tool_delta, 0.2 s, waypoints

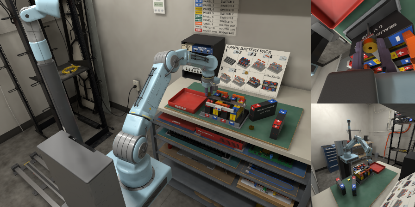R 246 703 1154, 0 100 1, 88 0 47, 25. Base. Camera 836, -5 54 84, 100 9 0

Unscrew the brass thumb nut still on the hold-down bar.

R492501500501499443475 B500500500
